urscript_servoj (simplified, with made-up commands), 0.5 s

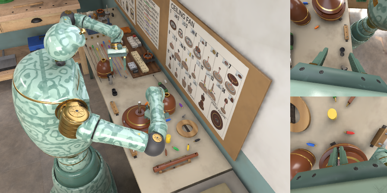R joints 77 31 -83 104 108 -111 -14, 450 -116 76, -1 0 -100, -85 -53 1, 8. L joints 121 75 -123 117 142 -80 129, 379 277 177, -13 -48 -87, -97 26 0, 66. Torso joints 312. Base. Camera 104 -901 1103, 25 67 -70, 93 -36 -1
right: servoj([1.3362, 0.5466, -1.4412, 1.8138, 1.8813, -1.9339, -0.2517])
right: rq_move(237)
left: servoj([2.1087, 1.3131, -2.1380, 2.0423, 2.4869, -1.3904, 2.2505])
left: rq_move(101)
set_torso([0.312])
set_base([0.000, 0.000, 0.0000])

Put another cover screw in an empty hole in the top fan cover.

right: servoj([1.3180, 0.5459, -1.4419, 1.8071, 1.8577, -1.9211, -0.2629])
right: rq_move(255)
set_base([0.000, 0.000, 0.0004])
